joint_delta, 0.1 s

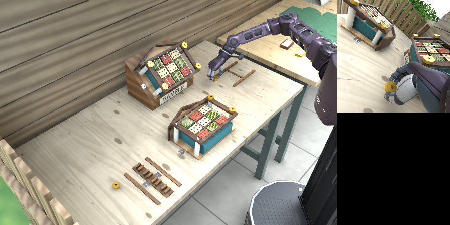R joints 97 83 -119 86 120 -37 -45, 455 -425 73, 0 0 -100, 86 51 0, 23, tips 13 20 105, 20 55 105, 5 55 105, -8 34 53, -18 33 48. Torso joints 665. Base. Camera 718 924 1076, -1 -74 -67, -100 2 0

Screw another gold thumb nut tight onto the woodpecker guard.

R564521549543429401582485t501512497i499493498m500494498r500500498l501500498 B500500500
